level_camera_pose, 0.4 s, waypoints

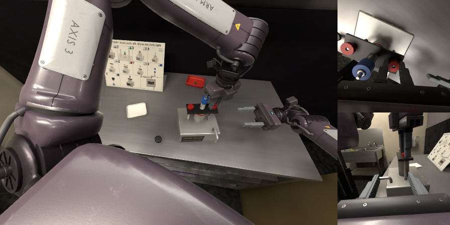R 313 427 287, -100 3 -2, -2 0 100, 64. L 192 396 327, 0 100 0, 94 0 34, 23. Base. Camera 609, 0 81 59, 100 0 0
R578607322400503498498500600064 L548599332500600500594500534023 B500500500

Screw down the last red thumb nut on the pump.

R578607321400503497497500600064 L548599332500600500587500549038
